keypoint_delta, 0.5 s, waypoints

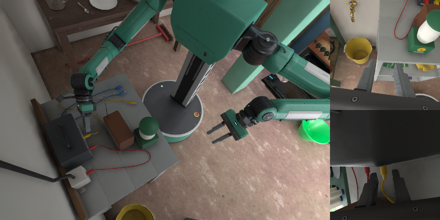R -200 858 306, 10 67 -73, -43 69 58, 25. L 317 685 239, -63 71 -30, -43 0 90, 31. Base. Camera 923, 16 88 44, 98 -18 0

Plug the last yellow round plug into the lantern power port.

R496487530574523553541510524 L500500500
